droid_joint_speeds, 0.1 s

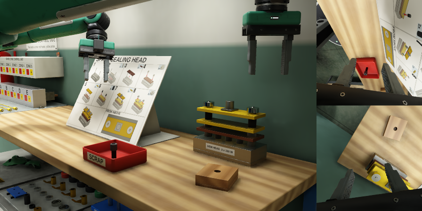R joints 106 32 -97 72 102 -96 -17, 704 -224 239, -1 -1 -100, -84 55 0, 60. L joints 96 64 -86 110 118 -90 -53, 496 281 199, -18 -36 -92, 97 -20 -12, 50. Torso joints 558. Base. Camera 131 -698 278, 51 84 -17, 85 -52 -1

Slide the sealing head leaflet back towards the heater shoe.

[0.00, -0.01, 0.00, -0.01, 0.00, -0.01, 0.00, 0.46, -0.14, 0.60, 0.02, -0.23, 0.28, -0.16, -0.37, 0.55, -0.005, 0.000, 0.000, 0.00]
